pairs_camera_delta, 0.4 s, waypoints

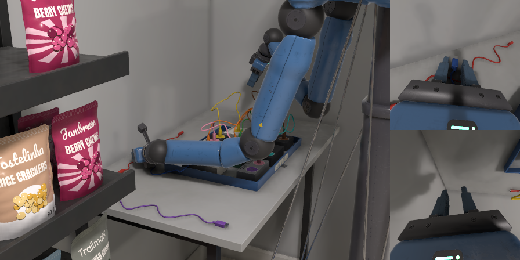R 239 -202 2058, -27 67 69, -43 56 -71, 32. L -194 86 1755, -39 8 92, 91 -15 39, 32. Base. Camera 1468, -1 -95 -33

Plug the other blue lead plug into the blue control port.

R: position x=+0 y=+0 z=+0 | L: position x=+1 y=+1 z=+0 rotation rx=-0.2 ry=-0.2 rz=+0.4 grip=-32 | base forward=+0 left=+0 turn_left=+0.0
